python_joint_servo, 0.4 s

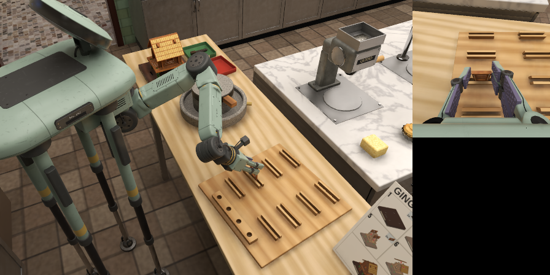R joints 31 116 95 111 104 102 -123, 413 -502 101, 68 -19 -71, -27 -96 0, 43. Torso joints 619. Base. Camera -289 -984 1045, 51 52 -69, 68 -73 -5
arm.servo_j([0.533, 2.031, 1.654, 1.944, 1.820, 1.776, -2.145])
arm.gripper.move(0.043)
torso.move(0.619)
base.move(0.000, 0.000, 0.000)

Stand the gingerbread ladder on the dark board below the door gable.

arm.gripper.move(0.031)
